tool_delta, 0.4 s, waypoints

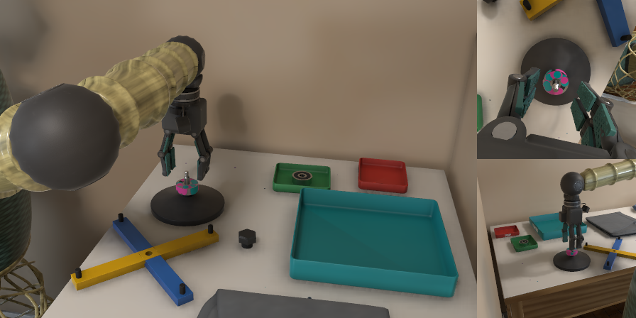R -106 518 1020, -1 100 0, -97 -1 23, 62. Base. Camera 614, 0 44 90, 100 -1 0

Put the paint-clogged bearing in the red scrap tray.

R500499538500500500500 B500500500
